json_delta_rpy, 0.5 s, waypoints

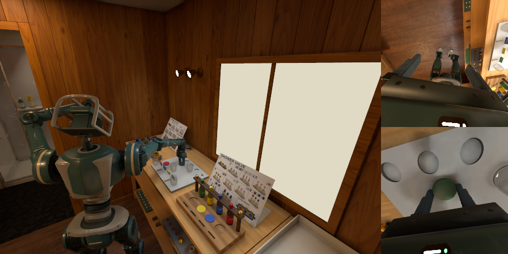R 545 -526 36, 0 0 -100, -92 -39 0, 57. L 400 116 435, 0 0 -100, 0 -100 0, 110. Base. Camera -835 -391 893, 93 -15 -34, -16 -99 0

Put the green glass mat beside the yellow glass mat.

{"right": {"position": {"x": 0.5, "y": 0.4, "z": 26.2}, "grip": 0.43}, "left": {"position": {"x": 0.0, "y": -0.1, "z": 0.0}}, "base": {"forward": -0.2, "left": -0.1, "turn_left": 0.0}}
